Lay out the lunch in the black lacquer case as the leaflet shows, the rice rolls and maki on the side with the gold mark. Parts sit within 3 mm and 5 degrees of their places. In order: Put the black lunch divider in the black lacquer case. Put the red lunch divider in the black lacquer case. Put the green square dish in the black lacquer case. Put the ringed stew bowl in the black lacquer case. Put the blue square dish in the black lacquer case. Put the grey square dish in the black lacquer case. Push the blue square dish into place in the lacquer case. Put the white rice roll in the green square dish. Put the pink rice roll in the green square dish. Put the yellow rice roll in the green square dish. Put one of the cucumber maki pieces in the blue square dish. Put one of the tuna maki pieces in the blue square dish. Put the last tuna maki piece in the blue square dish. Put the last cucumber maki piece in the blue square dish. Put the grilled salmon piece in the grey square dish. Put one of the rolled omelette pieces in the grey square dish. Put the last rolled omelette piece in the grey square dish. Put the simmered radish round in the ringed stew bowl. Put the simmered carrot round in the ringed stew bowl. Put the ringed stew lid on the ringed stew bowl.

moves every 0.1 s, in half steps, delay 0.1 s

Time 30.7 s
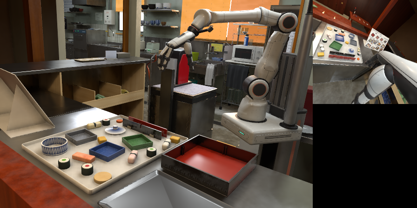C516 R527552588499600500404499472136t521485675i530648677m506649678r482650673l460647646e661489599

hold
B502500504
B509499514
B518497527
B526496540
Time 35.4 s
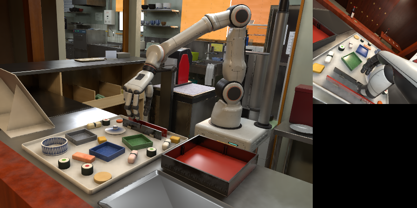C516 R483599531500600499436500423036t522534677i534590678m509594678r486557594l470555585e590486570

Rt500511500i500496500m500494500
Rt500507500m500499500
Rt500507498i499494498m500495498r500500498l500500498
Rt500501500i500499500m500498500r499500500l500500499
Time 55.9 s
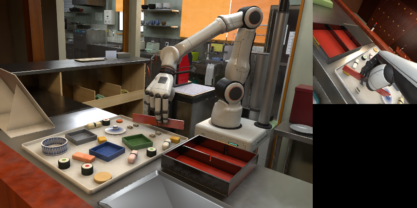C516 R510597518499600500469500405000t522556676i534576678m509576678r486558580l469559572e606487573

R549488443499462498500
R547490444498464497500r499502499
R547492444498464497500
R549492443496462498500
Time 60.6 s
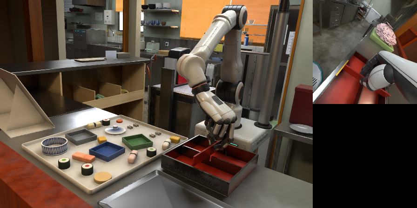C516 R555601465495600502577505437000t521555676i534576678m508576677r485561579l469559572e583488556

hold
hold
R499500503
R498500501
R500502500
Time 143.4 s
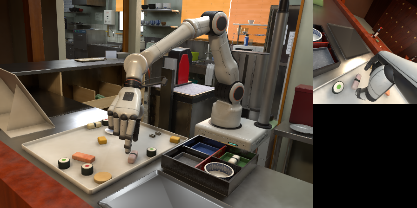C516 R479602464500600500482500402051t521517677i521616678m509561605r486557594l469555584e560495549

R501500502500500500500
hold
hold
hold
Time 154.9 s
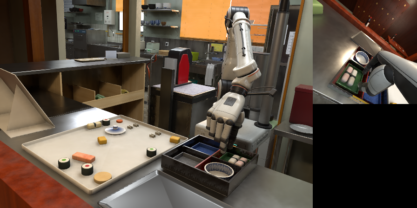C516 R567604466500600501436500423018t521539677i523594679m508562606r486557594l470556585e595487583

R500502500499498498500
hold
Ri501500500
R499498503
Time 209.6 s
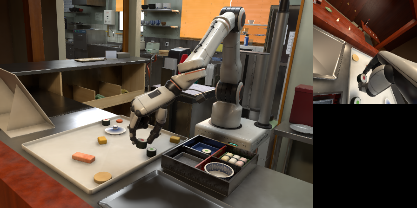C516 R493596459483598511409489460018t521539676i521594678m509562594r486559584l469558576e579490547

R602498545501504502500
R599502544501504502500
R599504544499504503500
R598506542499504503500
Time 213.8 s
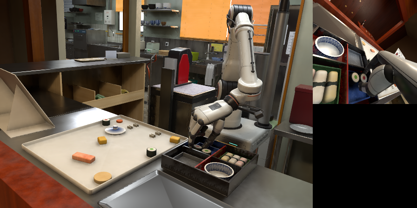C516 R544611480476597509408481465019t521538677i521594678m509562594r486559584l469558576e593486568

Ri500502500
Rt500499500
hold
Ri500501500m500500503r500500503l500499502
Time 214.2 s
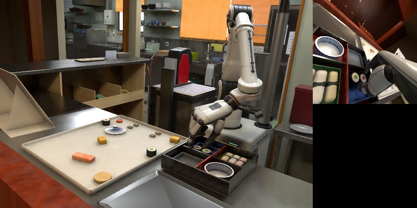C516 R544610480476597509408481465021t521537677i521596678m509562594r486559584l469558576e593486568

Rm500499507r500498506l500500504
Rm500500507r500498507
Rm500500507r500498505l500500502
Rm500500503r500500503l500500502
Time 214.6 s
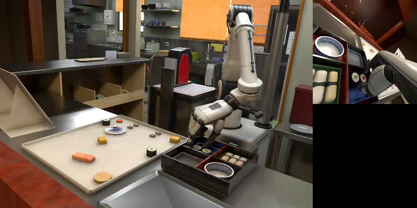C516 R544610480476597509408481465022t521536677i521598678m509561600r486557590l469558580e593486568

Rm499500503r500500502
R498486501l501500502
R498462501r500500501l501499501
R488444510499498498500t501495500i500504500
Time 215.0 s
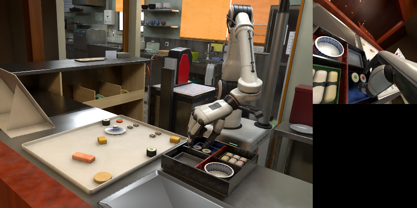C516 R544609480476597509408481465022t521536677i522598678m509561604r486557593l469558582e594486569

R468436525498496497500l500499501
R446448541497494495500t500496500m500500501
R429474552496492493500l501499501
R420490557496490493500t500499500l501499501
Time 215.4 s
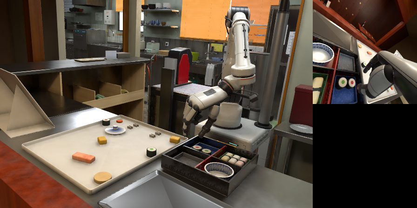C516 R537597484478597507409482462028t522532677i522601678m509562605r486557594l469557583e596487584

R423494558495490496500l501499501
R426496556495492496500
R433498552497492495500
R437496547497494495500
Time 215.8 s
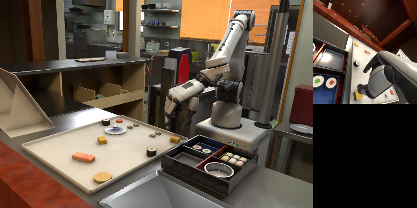C516 R519596497485599502412487455029t521531677i522602679m509561605r486557594l470556584e609490591

R440496543495494496500
R450498536496494498500
R458498531497496499500
R463498528499496498500
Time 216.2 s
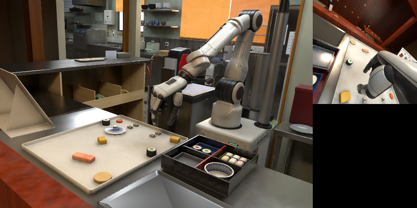C516 R508595504488599498414489451029t521531677i522602679m509561605r486557594l470556584e612489586

R463498528499496498500
R463498528496496498500
R463500528496496498500
R460500527499494498500
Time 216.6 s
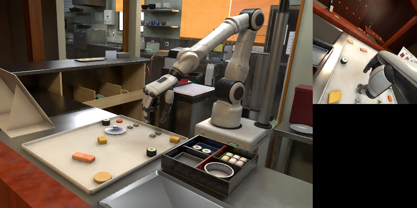C516 R500595510490599496415490449029t521531677i522602679m509561605r486557594l470556584e611488581

R460502527499494498500
R460502527496496498500
R455502530498494497500
R440502540497492495500
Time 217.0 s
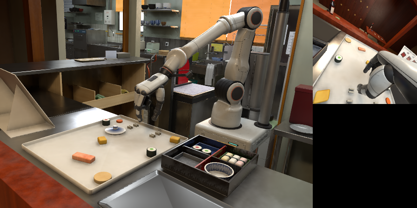C516 R491595516493600494417490446029t521531677i522602679m509561605r486557594l470556584e606487575

R427504549497490495500
R416508558496490493500
R414510562497490492500
R412512563497490492500
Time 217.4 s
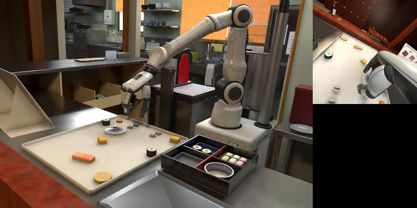C516 R476597526498600491420493440029t521531677i522602678m509561605r486557594l470556584e590486570

R409512562497488492500
R411514561496488493500
R414514562496490493500
R420514557498492494500
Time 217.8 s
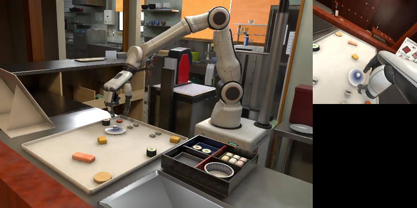C516 R456600540506599489426497433029t521531677i522602678m509561605r486557594l470556584e565490571

R428512550498492494500
R445508537498494497500
R463504528499496498500
R482500513
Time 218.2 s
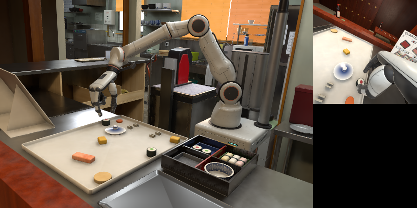C516 R441603550513598488431500428029t521531677i522602678m509561605r486557594l470556584e546500576

hold
hold
hold
hold
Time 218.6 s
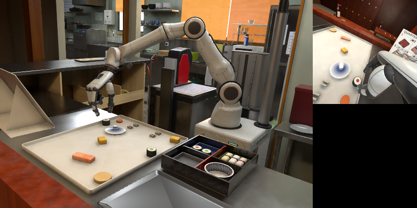C516 R438603552513598488431500427029t521531677i522602679m509561605r486557594l470556584e544501576

hold
R503498498
R505496497
hold
hold
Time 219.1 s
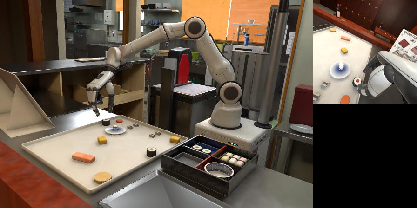C516 R438603552513598488431500427029t521531677i522602678m509561605r486557594l470556584e544501576

hold
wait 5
R511512495
R519526493
R516530492501502502500
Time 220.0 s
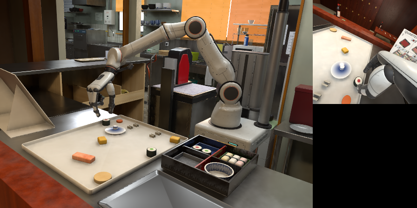C516 R440605551513598488431500427029t521531677i522602679m509561605r486557594l470556584e545501576

R508526497
R504526500500500500500
R503524501
R502514499
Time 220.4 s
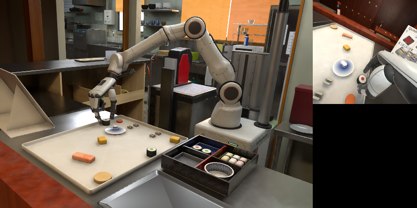C516 R441611551513598488431500428029t521531677i522602678m509561605r486557594l470555584e544501576

hold
hold
Rt500503500i500496500
Rt500509500i500490500
Rt500512500i500487500
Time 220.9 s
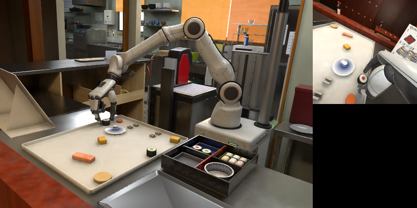C516 R441612551513598488431500428028t522531677i522601679m509561605r486557594l470555584e543502576

Rt500511500i500493499
Rt500500499
Rt500503499i500493498m500500498r500500498l500500498
Rm500499495r500500496l501500496
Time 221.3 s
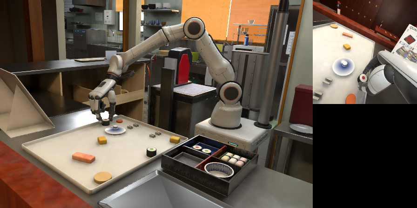C516 R441612551513598488431500428017t521539677i522594679m509562606r486557594l470555584e543502576

Rt500505499r500500496
Rm500500495r500500496l501501496
Rm500500495r500500496l500501497
hold
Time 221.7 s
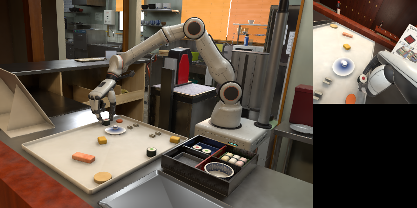C516 R441612551513598488431500428017t521537677i521591678m509561600r486557589l470556580e543502576

R503494501t501505499m500501496r500501497l500501498
R504472500
R508450495500498500500
R537446479498490501500r499502498l501500499
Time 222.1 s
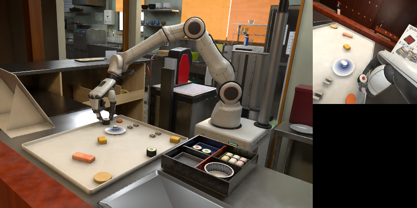C516 R441610551513598488431500428018t521537677i521591678m509562595r486557585l469557577e544501576

R567460460498482501500
R587472447497476502500
R597480444496472500500
R599484443496472500500
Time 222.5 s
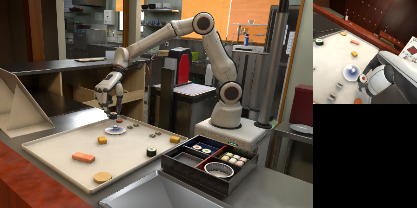C516 R453601543512599488440498420018t521537677i521591678m509562595r486559584l470558576e554495573

R596484442496472498500
R597486444496472498500
R597488444494472499500
R599488443494474499500
